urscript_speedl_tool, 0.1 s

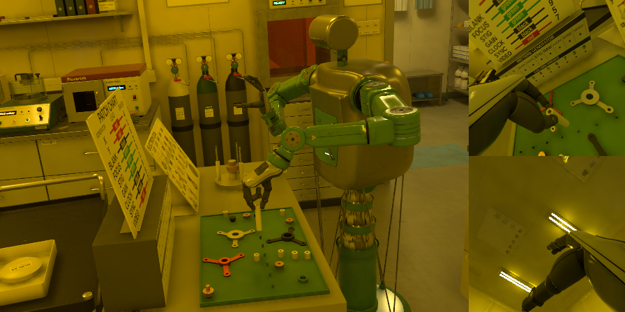R 7 354 1897, -91 -36 -22, 35 -93 8, 96, tips 15 -12 123, 21 106 124, 4 106 125. L 21 553 1222, -3 99 12, 96 0 27, 3, tips 15 -33 124, 16 -58 125, 7 -45 63. Base. Camera 702, -2 31 95, 100 8 0

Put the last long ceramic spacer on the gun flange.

speedl(in_tool([0.000, 0.000, 0.000, 0.00, 0.00, 0.00]), a=5) # right
rq_move(0) # right
set_thumb([0.000, 0.000, 0.000]) # right
set_index([0.000, 0.000, 0.000]) # right
set_middle([0.000, 0.000, 0.000]) # right
speedl(in_tool([0.218, 0.025, 0.003, 0.00, 0.00, 0.00]), a=5) # left
rq_move(255) # left
set_thumb([0.000, 0.000, 0.000]) # left
set_index([0.000, 0.000, 0.000]) # left
set_middle([0.000, 0.000, 0.000]) # left
set_base([0.000, 0.000, 0.00])
